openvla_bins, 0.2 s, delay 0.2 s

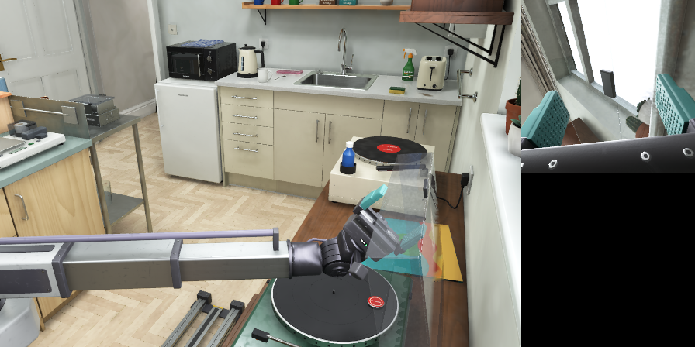R 263 75 799, 55 -58 -60, 70 71 -5, 94. Base. Camera 803, -2 -91 -42

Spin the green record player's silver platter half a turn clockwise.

127 128 128 128 128 128 255 128 128 128
